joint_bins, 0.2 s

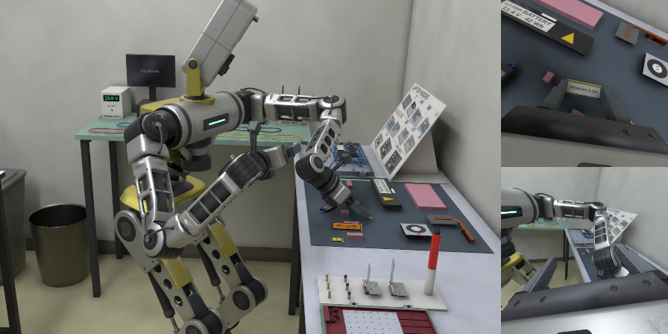R joints 34 24 -6 110 -62 88 -62, 367 -81 1009, -22 97 -8, 90 23 36, 110. L joints 95 15 -111 95 -125 102 130, 519 137 819, 51 56 -65, 74 -67 0, 63. Torso joints 282. Base. Camera 1055 -1197 1415, -54 78 -32, 82 57 2

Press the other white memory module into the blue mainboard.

128 128 128 128 128 128 128 255 129 128 129 129 129 129 128 136 128 128 128 128
